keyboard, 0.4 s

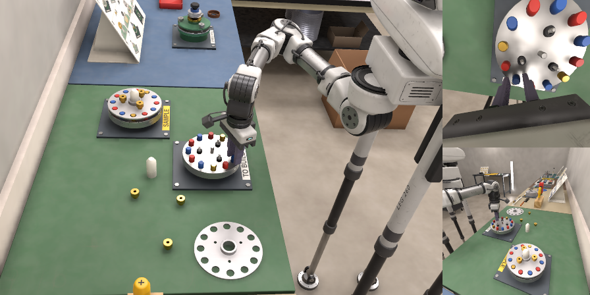R 101 801 895, 1 100 0, -48 0 88, 27. Base. Camera 1729, 5 65 76, 100 -8 0

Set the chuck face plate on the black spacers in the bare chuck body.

> a2 r28 s41 q1 z26
